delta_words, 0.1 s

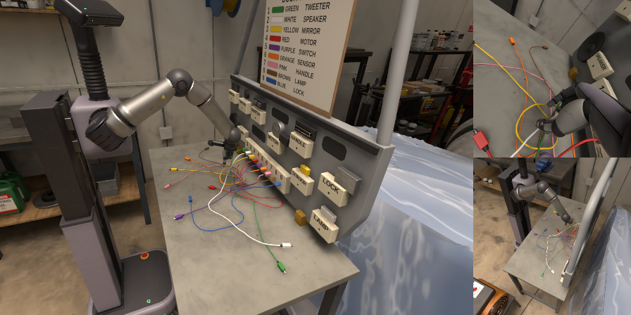R -40 567 988, -16 99 -5, 7 6 100, 16, tips 12 19 105, 13 59 105, 5 36 63, -9 34 56. Base. Camera 673, 1 48 88, 100 -3 0

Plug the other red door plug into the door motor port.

R left 8 down 9 near 26 tipaway 2 cw 5 tipleft 10 open 1t501500500i500500500m500500500r501500499 B500500500
